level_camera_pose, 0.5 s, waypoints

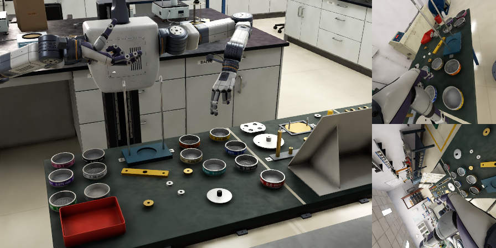R -183 318 1256, 76 -47 45, 60 78 -19, 96, tips 15 -12 123, 23 106 124, 6 106 125, -10 40 67, -21 39 60. L 132 663 1533, 7 100 -5, 52 0 86, 96, tips 15 12 123, 23 -106 124, 6 -106 125, -10 -40 66, -21 -39 60. Base. Camera 800, 0 43 90, 100 1 0
R454579564576453545560578481096t500500500i500500500m500500500r500500500l500500500 L533666633507600495552500586096t500500500i500500500m500500500r500500500l500500500 B500500500

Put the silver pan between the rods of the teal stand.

R450593526554443437583524550096l500500501 Lr500500501
